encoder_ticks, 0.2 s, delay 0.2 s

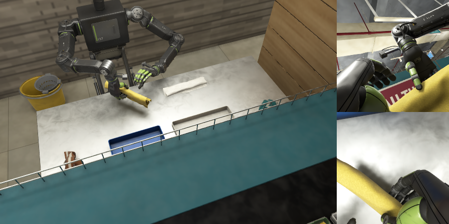R joints 89 13 -74 62 -92 97 -81, 551 -2 988, -39 58 -71, 51 -50 -69, 27, tips 16 27 124, 21 70 125, 4 68 125, -13 65 122, -28 66 109. L joints 36 48 -51 106 -140 -18 -163, 532 79 1005, 62 -73 -29, -19 22 -96, 60, tips 15 -9 124, 21 -84 125, 4 -84 125, -13 -84 121, -28 -87 109. Torso joints 376. Base. Camera 1706 -130 2164, -61 20 -77, 34 94 -2
3059,2195,1211,2755,997,3150,1124,27,16,27,124,21,70,125,4,68,125,-13,65,122,-28,66,109,2456,2599,1468,3251,460,1843,198,60,15,-9,124,21,-84,125,4,-84,125,-13,-84,121,-28,-87,109,376,0,0,2048

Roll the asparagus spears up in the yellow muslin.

3057,2195,1217,2749,1007,3153,1128,13,16,35,122,21,64,124,4,66,124,-12,63,122,-28,67,109,2459,2585,1460,3237,453,1820,198,60,15,-9,124,21,-84,125,4,-84,125,-13,-84,121,-28,-87,109,376,0,0,2048
